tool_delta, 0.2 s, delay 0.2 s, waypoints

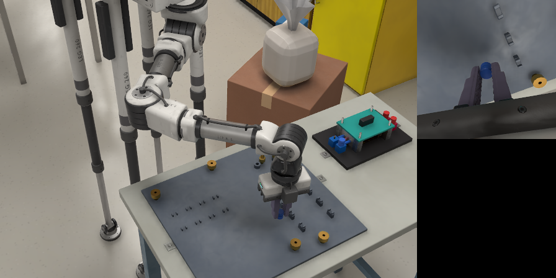R 169 974 834, 0 100 0, 96 0 27, 16. Base. Camera 1038, 0 66 75, 100 0 0

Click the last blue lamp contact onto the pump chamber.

R569576493500501499484 B500500500
